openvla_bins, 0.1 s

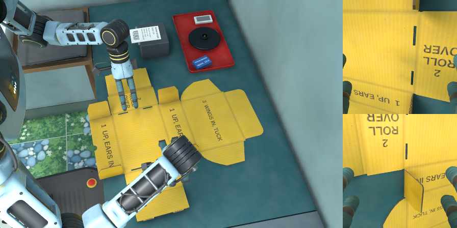R 3 139 994, -10 21 97, -25 -95 18, 99, tips 18 -57 131, 19 57 131, -19 57 131, -19 -57 131. L -148 -65 1161, 8 79 61, -25 -58 78, 112, tips 19 66 131, 19 -66 131, -19 -66 131, -19 66 131. Base. Camera 1022, -1 -56 -83

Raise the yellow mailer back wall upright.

133 122 135 116 131 126 225 128 128 128 128 128 128 128 128 128 128 128 128 129 141 133 140 126 129 255 128 128 128 128 128 128 128 128 128 128 128 128 128 128 128
